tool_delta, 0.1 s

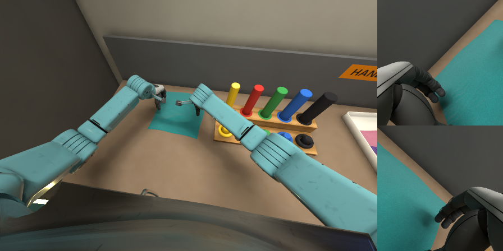R 52 556 457, 0 100 2, 20 -2 98, 50, tips 15 14 125, 21 79 125, 4 79 126. L -140 559 497, 1 100 1, -21 1 -98, 51, tips 15 -14 125, 21 -80 125, 4 -80 125. Base. Head 9 57. Camera 1412, 0 84 54, 100 0 0

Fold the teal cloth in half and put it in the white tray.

R500500509500500500499t500500500i500500500m500500500 L500500509500500500501t500500500i500500500m500500500 B500500500 E499500
